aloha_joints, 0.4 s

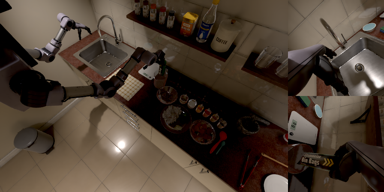R joints 46 9 69 17 -60 -69, 763 -367 1171, 54 -46 -70, 66 76 1, 41, tips 15 19 124, 23 77 125, 5 74 125, -12 42 56, -28 40 51. L joints 28 27 95 26 -86 2, 592 425 1128, 0 0 -100, -100 0 0, 96, tips 15 12 123, 26 -105 124, 5 -106 125, -16 -106 122, -40 -102 103. Torso joints 611. Base. Camera 120 -769 1896, 38 36 -85, 67 -74 -2
[0.491, 0.463, 1.665, 0.458, -1.500, 0.042, 1.00, 0.015, 0.012, 0.123, 0.026, -0.105, 0.124, 0.005, -0.106, 0.125, -0.016, -0.106, 0.122, -0.040, -0.102, 0.103, 0.807, 0.165, 1.208, 0.289, -1.050, -1.200, 0.43, 0.015, 0.019, 0.124, 0.023, 0.077, 0.125, 0.005, 0.074, 0.125, -0.012, 0.042, 0.056, -0.028, 0.040, 0.051, 0.611, 0.000, 0.000, 0.000]

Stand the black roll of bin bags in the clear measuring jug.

[0.492, 0.462, 1.663, 0.457, -1.499, 0.041, 1.00, 0.015, 0.012, 0.123, 0.026, -0.105, 0.124, 0.005, -0.106, 0.125, -0.016, -0.106, 0.122, -0.040, -0.102, 0.103, 0.861, 0.173, 0.898, 0.370, -0.882, -1.247, 0.28, 0.018, 0.052, 0.114, 0.021, 0.058, 0.121, 0.005, 0.058, 0.120, -0.012, 0.043, 0.056, -0.027, 0.039, 0.051, 0.611, 0.000, 0.000, 0.000]
